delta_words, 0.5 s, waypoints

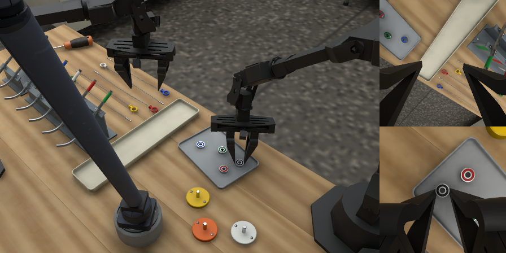R 119 677 584, -2 94 -34, -100 -1 4, 21. L -112 526 690, 0 100 -5, -99 1 15, 66. Camera 694, -1 70 72, 100 1 0

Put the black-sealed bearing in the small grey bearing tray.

R left 3 up 5 away 3 tipaway 0 open 15 L tipaway 0
